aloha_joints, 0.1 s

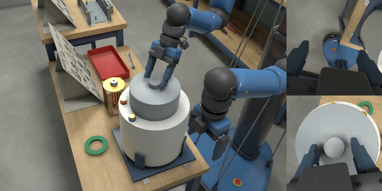R joints -18 7 113 1 -92 -1, 534 -65 1076, 44 16 -88, 32 -95 0, 62. L joints 0 22 93 0 -115 0, 553 216 1053, 0 0 -100, 0 -100 0, 94. Torso joints 836. Base. Camera 955 526 1691, -38 -61 -69, -85 52 1
[0.001, 0.379, 1.623, 0.000, -2.002, -0.001, 1.00, -0.315, 0.118, 1.981, 0.010, -1.608, -0.011, 0.66, 0.836, 0.000, 0.000, 0.000]

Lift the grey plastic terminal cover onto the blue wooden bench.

[0.001, 0.378, 1.625, 0.000, -2.003, -0.001, 1.00, -0.316, 0.118, 1.953, 0.009, -1.577, -0.011, 0.66, 0.836, 0.000, 0.000, 0.000]
